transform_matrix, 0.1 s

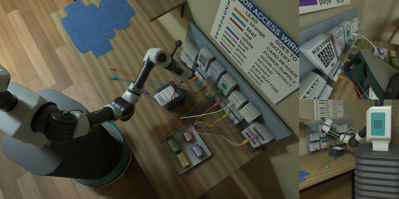R 568 -489 184, 55 -26 -80, -43 -90 0, 3, tips 17 33 124, 16 59 125, 7 45 62, -10 42 56, -22 42 51. Base. Camera 9 -597 1216, 30 21 -93, 47 -88 -5
matrix: 0.721 -0.427 0.545 0.568 -0.341 -0.904 -0.257 -0.489 0.603 0.000 -0.798 0.184; gripper: 0.003; thumb: 0.017 0.033 0.124; index: 0.016 0.059 0.125; middle: 0.007 0.045 0.062; ring: -0.010 0.042 0.056; little: -0.022 0.042 0.051
base: 0.000 0.000 0.000

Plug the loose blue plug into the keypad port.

matrix: 0.719 -0.476 0.507 0.584 -0.389 -0.879 -0.275 -0.490 0.577 0.000 -0.817 0.186; gripper: 0.000; thumb: 0.019 0.055 0.115; index: 0.020 0.038 0.116
